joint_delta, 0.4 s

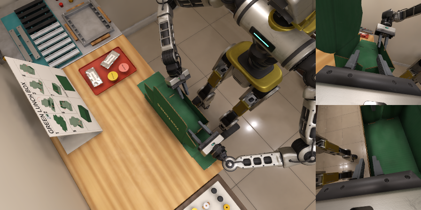R joints 52 54 -78 114 -92 49 -45, 357 -82 55, -1 64 -77, 100 5 3, 24. L joints 30 44 -56 82 -30 55 -109, 427 84 78, 7 -99 -7, -100 -7 0, 51. Torso joints 477. Base. Camera 719 194 1038, -21 -29 -93, -81 58 0

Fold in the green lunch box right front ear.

R521541524527545528489500 L498495497487492498492501 B500500500
